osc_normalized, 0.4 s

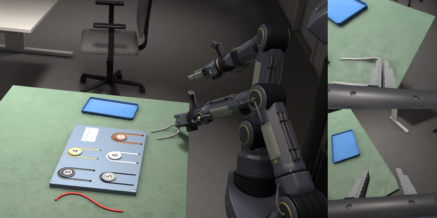R 207 -629 166, 67 -47 -58, -58 -82 0, 50. L 293 -444 39, 29 -71 -64, -95 -31 -7, 3. Camera 659 1161 989, -16 -86 -48, -99 14 8

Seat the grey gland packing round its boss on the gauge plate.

[0.000, 0.000, 0.000, 0.000, 0.000, 0.000, 0.08, 0.166, 0.071, 0.443, 0.120, -0.348, -0.007, 1.00]
